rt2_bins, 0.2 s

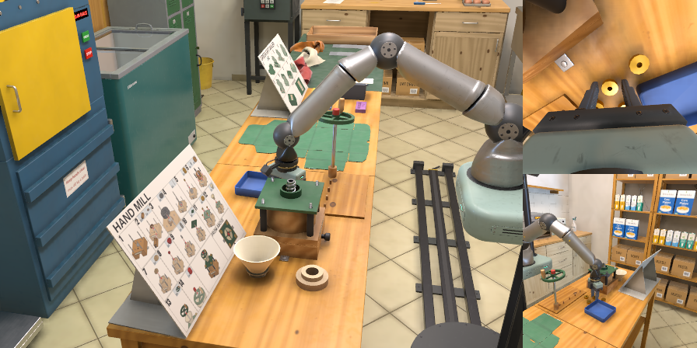R 638 68 14, 0 0 -100, 90 -44 0, 42. Base. Camera 382 1473 851, 20 -87 -46, -98 -22 -2

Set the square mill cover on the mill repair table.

0 128 128 138 128 128 128 158 128 128 128
